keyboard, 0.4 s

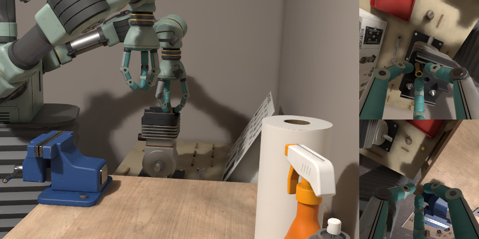R -95 146 1117, 0 100 0, -10 0 -100, 16, tips 0 -16 147, 14 9 147, -14 8 146. L -22 242 1333, 1 100 0, -69 1 -72, 24, tips 0 20 146, 17 -11 146, -18 -10 146. Base. Camera 494, 1 21 98, 100 -3 0

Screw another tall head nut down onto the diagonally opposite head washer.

R> x1 L> a1 r16
